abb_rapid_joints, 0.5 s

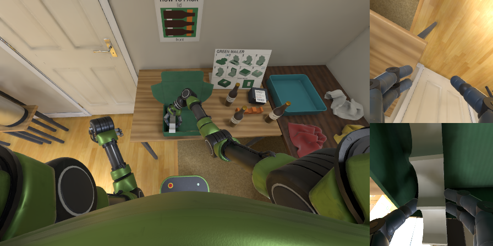R joints -19 27 56 56 -86 115, 503 81 84, -42 18 -89, -7 -98 -16, 35, tips 0 -26 144, 12 27 146, -12 27 146. L joints 23 -10 122 -33 -96 -92, 399 418 156, 29 -3 -96, -39 91 -15, 58, tips 0 38 146, 12 -37 147, -12 -37 147. Torso joints 725. Base. Camera 96 27 912, 45 -3 -89, -4 -100 2
T_ROB_R: MoveAbsJ [-18.9,26.7,56.4,55.6,-86.3,114.9], vmax, fine, tool0;
T_ROB_R: g_MoveTo 35.2;
T_ROB_R: Set_thumb [0.0,-25.5,144.3];
T_ROB_R: Set_index [11.5,26.8,146.4];
T_ROB_R: Set_middle [-11.5,26.8,146.3];
T_ROB_L: MoveAbsJ [23.1,-10.2,122.1,-32.8,-96.5,-92.0], vmax, fine, tool0;
T_ROB_L: g_MoveTo 58.1;
T_ROB_L: Set_thumb [0.0,38.4,145.8];
T_ROB_L: Set_index [11.5,-36.7,146.9];
T_ROB_L: Set_middle [-11.5,-36.9,147.0];
Set_torso [724.9];
Set_base [0.0,0.0,0.0];

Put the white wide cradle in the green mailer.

T_ROB_R: MoveAbsJ [-18.9,25.4,58.0,53.3,-81.1,107.8], vmax, fine, tool0;
T_ROB_R: g_MoveTo 20.3;
T_ROB_R: Set_thumb [0.0,-12.0,140.0];
T_ROB_R: Set_index [11.5,14.4,143.3];
T_ROB_R: Set_middle [-11.5,14.4,143.2];
T_ROB_L: MoveAbsJ [23.1,-10.3,122.3,-32.8,-96.5,-92.0], vmax, fine, tool0;
T_ROB_L: g_MoveTo 58.0;
T_ROB_L: Set_thumb [0.0,39.1,145.5];
T_ROB_L: Set_index [11.5,-36.9,146.5];
T_ROB_L: Set_middle [-11.5,-36.6,146.7];
Set_base [-0.1,-0.1,0.0];
